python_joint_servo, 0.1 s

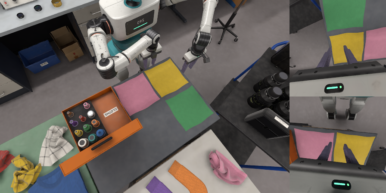R joints 99 20 -87 121 -80 91 -73, 310 -35 981, 1 -1 -100, 11 99 -1, 50. L joints 128 21 -127 87 -52 75 -135, 495 131 1032, 0 0 -100, -5 -100 0, 50. Torso joints 362. Base. Camera 758 -439 1849, -29 26 -92, 58 81 5
right.servo_j([1.723, 0.357, -1.523, 2.110, -1.405, 1.595, -1.274])
right.gripper.move(0.050)
left.servo_j([2.231, 0.375, -2.214, 1.513, -0.914, 1.309, -2.348])
left.gripper.move(0.050)
torso.move(0.362)
base.move(0.000, 0.000, 0.000)

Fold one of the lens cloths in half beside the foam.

right.servo_j([1.716, 0.350, -1.515, 2.104, -1.399, 1.595, -1.323])
